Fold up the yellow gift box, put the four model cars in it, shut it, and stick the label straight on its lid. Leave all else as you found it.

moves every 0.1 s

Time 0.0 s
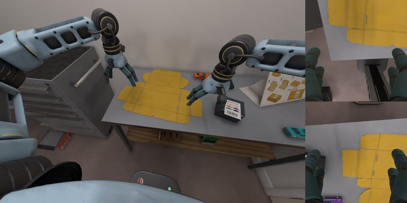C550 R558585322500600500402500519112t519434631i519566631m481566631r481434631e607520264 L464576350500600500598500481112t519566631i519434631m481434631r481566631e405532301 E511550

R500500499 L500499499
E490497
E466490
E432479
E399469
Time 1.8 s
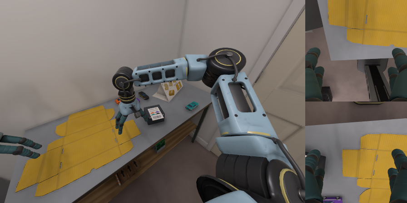C536 R477589333500600500417500444112t519434631i519566631m481566631r481434631e553524327 L391581286500600500583500556112t519566631i519434631m481434631r481566631e384536210 E466536

R501485499e499486500 L501485499e500486501
R501476499e499478500 L501476499e500477502
R501469499e499473500 L501468499e501472502
R501467499e499472500 L501466499e501471502
R501469499e499472500 L501468499e501472502
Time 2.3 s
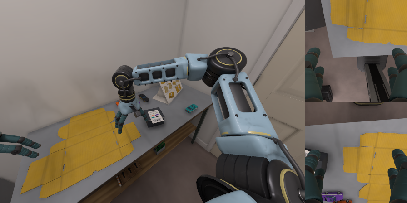C536 R477588333500600500417500444112t519434631i519566631m481566631r481434631e553524327 L391579285500600500583500556112t519566631i519434631m481434631r481566631e385536210 E466536

R501471500e498473500 L501471500e500473502
R500473500e498473500 L501473500e500473502
R500473500e498473500 L501473500e500473502
R501473499e499473501 L501473499e500473501
R501474499e499473501 L501474499e500473501
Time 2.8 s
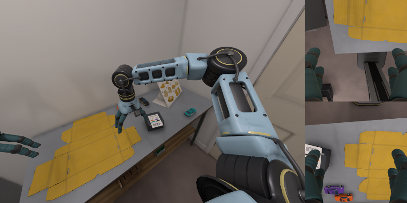C536 R477588333500600500417500444112t519434631i519566631m481566631r481434631e553524327 L391579286500600500583500556112t519566631i519434631m481434631r481566631e385536210 E466536

R501480499e498477502 L501480499e499476501
hold
hold
hold
hold
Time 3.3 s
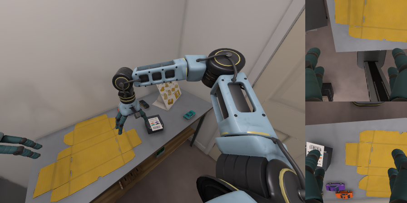C536 R477590333500600500417500444112t519434631i519566631m481566631r481434631e553525328 L391581286500600500583500556112t519566631i519434631m481434631r481566631e384537210 E466536

hold
hold
B502496506
B507489520
B514479539
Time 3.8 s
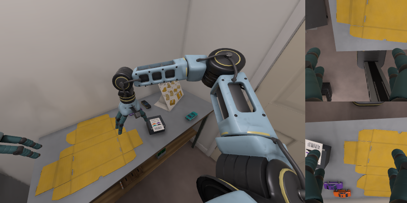C536 R477589333500600500417500444112t519434631i519566631m481566631r481434631e554525327 L391581286500600501583499556112t519566631i519434631m481434631r481566631e384537212 E466536

B520470554
L502500503 B524465563
B525464566
B524466562
B520471553
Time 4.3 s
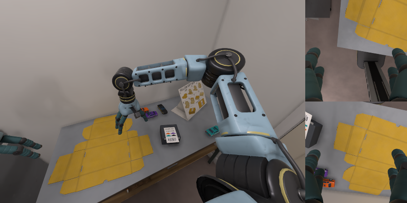C536 R477590333500600500417500444112t519434631i519566631m481566631r481434631e554525324 L391581285500600500583500556112t519566631i519434631m481434631r481566631e383536210 E466536

B514479539
B507489520
hold
hold
hold
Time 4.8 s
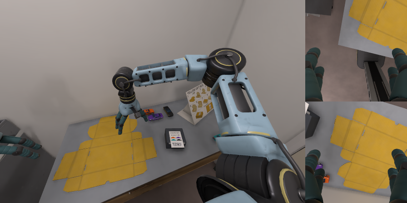C536 R477589333500600500417500444112t519434631i519566631m481566631r481434631e553525328 L391581285500600500583500556112t519566631i519434631m481434631r481566631e384537210 E466536

hold
hold
hold
hold
hold
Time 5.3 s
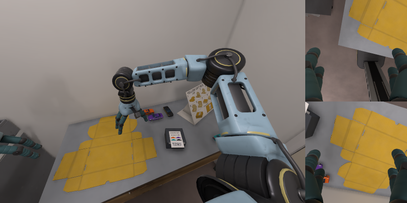C536 R477590333500600500417500444112t519434631i519566631m481566631r481434631e553525327 L391581285500600500583500556112t519566631i519434631m481434631r481566631e384536210 E466536

hold
hold
hold
hold
R500501497499500501500
R497505492495501502500
